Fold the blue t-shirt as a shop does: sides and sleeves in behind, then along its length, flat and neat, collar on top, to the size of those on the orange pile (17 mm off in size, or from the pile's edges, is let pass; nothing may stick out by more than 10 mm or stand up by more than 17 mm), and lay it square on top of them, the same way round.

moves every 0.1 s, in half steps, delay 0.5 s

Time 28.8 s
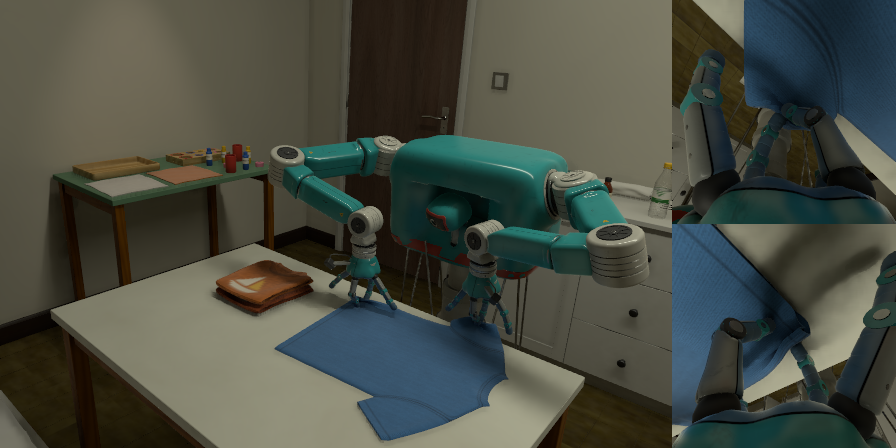C519 R520658561500600500559500580026t500479623i596500608m500519624r405500610e467582606 L587654532506600506434509425000t500506624i575500622m500493623r419500620e626586472

Rt500504500m500494500
Rt500504500m500495500
Rt500504501m500494500
Rt500504500m500493501
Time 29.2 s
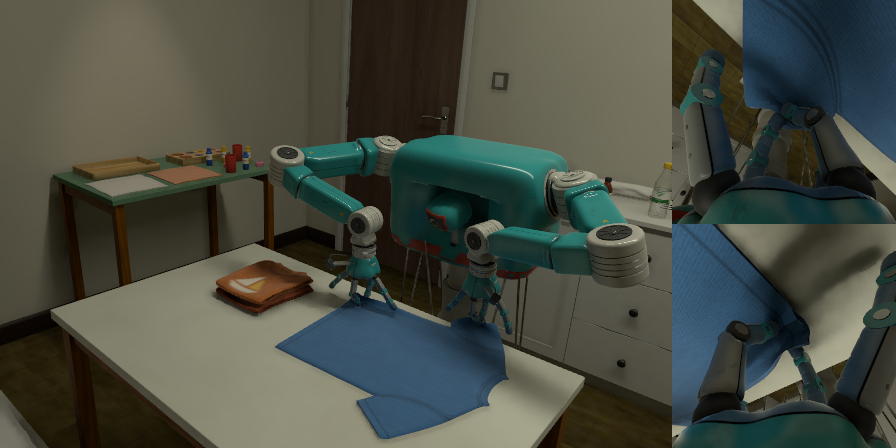C519 R520658561500600500559500580014t500485623i596500608m500513623r405500610e467582606 L587654532506600506434509425000t500506624i575500622m500493623r419500620e626586472

R501502502t500499500m500492501
R501504502m500491500
Rt500508497m500490493r499500499
R500504500t500514493i498500502m500484486r502500502
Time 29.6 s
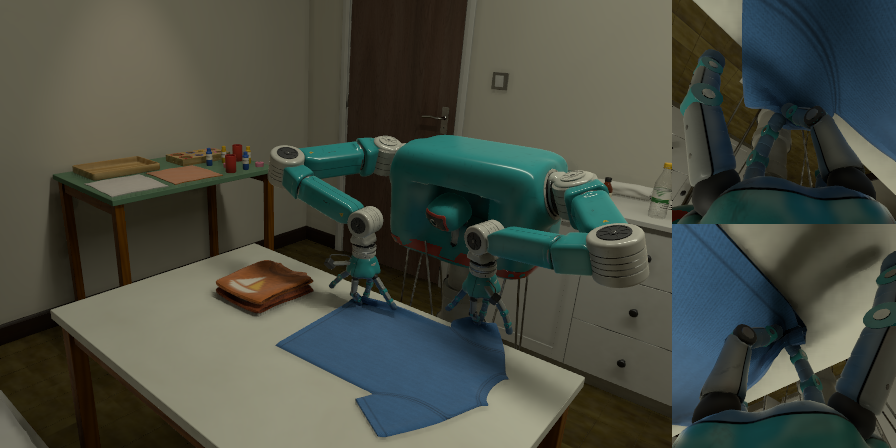C519 R520658561500600500559500580005t500490623i596500608m500508624r405500610e467582606 L587654532506600506434509425000t500506624i575500622m500493623r419500620e626586472

Rt500519490i496500503m500480481r505500504
Rt500516491i495500504m500478483r507500505
Ri495500504r506500505
Ri495500504m500477484r506500504
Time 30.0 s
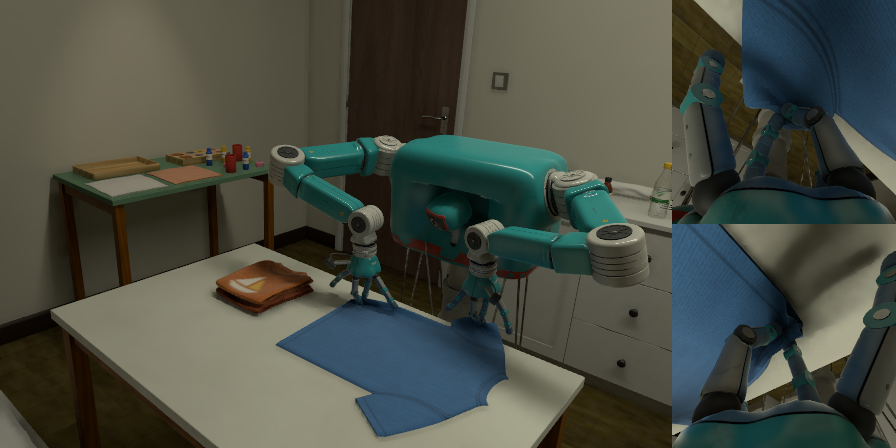C519 R521657561501600500559499581002t500487624i596500608m500503626r405500610e467582606 L587654533506600506434509425000t500506624i575500622m500493623r419500620e626586472

R501502502i495500504r506500504
R501504502i494500504
Ri494500504r505500503
Ri494500503r504500502
